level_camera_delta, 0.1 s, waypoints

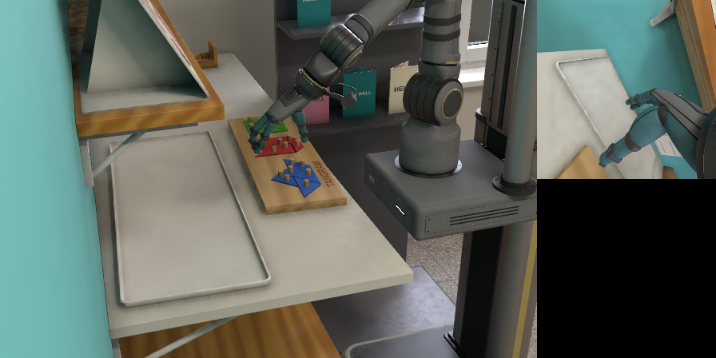R 8 536 1244, -10 96 25, -94 0 -35, 81, tips 12 -10 103, 20 89 104, 6 90 105. Base. Camera 736, -1 44 90, 100 3 0

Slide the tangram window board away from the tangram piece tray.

R502499501500501500499t500500500i500500500m500500500 B454486499
